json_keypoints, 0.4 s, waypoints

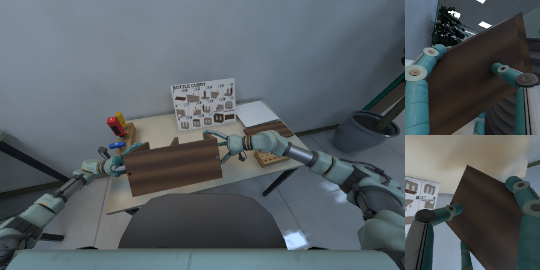R 477 -44 177, 24 84 -48, -67 50 55, 106, tips 0 -28 146, 78 18 144, -71 21 146. L 377 254 206, -1 -97 26, -71 19 68, 117, tips 0 46 149, 70 -13 146, -79 -23 143. Base. Head 0 49. Camera 104 2 690, 66 0 -76, 0 -100 0
{"right": {"points": [448.8, -145.6, 234.3, 519.7, -75.7, 142.4, 435.3, -12.8, 211.1], "thumb": [0.0, -28.2, 146.4], "index": [78.0, 18.4, 143.8], "middle": [-71.1, 20.9, 146.1]}, "left": {"points": [378.1, 369.8, 175.2, 328.4, 266.8, 252.6, 425.1, 240.9, 159.2], "thumb": [0.0, 46.2, 149.2], "index": [69.7, -13.0, 146.3], "middle": [-79.1, -23.0, 143.0]}, "base": [0.0, 0.0, 0.000], "head": [0.001, 0.852]}

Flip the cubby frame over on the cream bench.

{"right": {"points": [461.1, -139.3, 253.5, 496.2, -80.0, 140.6, 446.9, -13.7, 214.6], "thumb": [0.0, -28.5, 146.1], "index": [18.2, 10.1, 145.3], "middle": [-17.4, 10.1, 145.2]}, "left": {"points": [366.7, 369.1, 174.3, 355.2, 266.3, 260.4, 408.7, 243.0, 153.2], "thumb": [0.0, 45.4, 149.3], "index": [15.9, -8.9, 145.3], "middle": [-17.0, -10.0, 145.4]}}
